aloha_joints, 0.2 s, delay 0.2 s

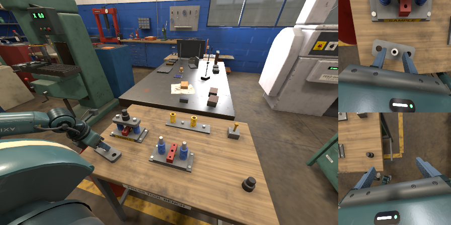R joints 73 72 -47 125 -91 93 28, 418 -280 243, 40 16 -90, 38 -92 0, 110. L joints 65 119 -90 129 -100 44 13, 280 477 57, 38 -1 -93, -2 -100 0, 45. Torso joints 404. Base. Camera 105 44 490, 71 41 -57, 50 -86 0
[1.128, 2.075, -1.565, 2.247, -1.738, 0.760, 0.225, 0.41, 1.271, 1.259, -0.815, 2.182, -1.590, 1.616, 0.487, 1.00, 0.404, 0.000, 0.000, 0.000]

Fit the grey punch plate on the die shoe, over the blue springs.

[1.136, 2.041, -1.603, 2.228, -1.779, 0.741, 0.264, 0.41, 1.276, 1.256, -0.813, 2.180, -1.587, 1.622, 0.488, 1.00, 0.403, 0.000, 0.000, 0.000]
